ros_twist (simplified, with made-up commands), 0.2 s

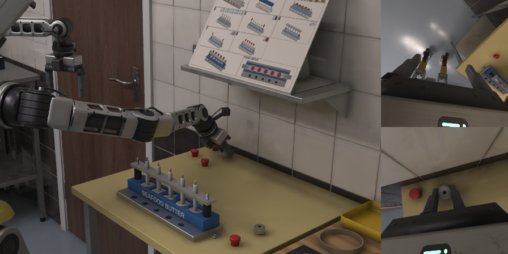R 672 -509 22, 58 -29 -76, -45 -89 0, 29. L 401 -48 248, 0 0 -100, 0 -100 0, 110. Base. Camera -1106 -1205 757, 86 40 -32, 43 -90 0

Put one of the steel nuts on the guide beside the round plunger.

right_twist: {linear: {x: -0.024, y: 0.008, z: 0.048}, angular: {x: -0.01, y: 0.01, z: 0.19}}
right_gripper: {position: 0.000}
left_twist: {linear: {x: 0.000, y: 0.000, z: 0.000}, angular: {x: 0.00, y: 0.00, z: 0.00}}
left_gripper: {position: 0.110}
cmd_vel: {linear: {x: 0.000, y: 0.000}, angular: {z: 0.00}}
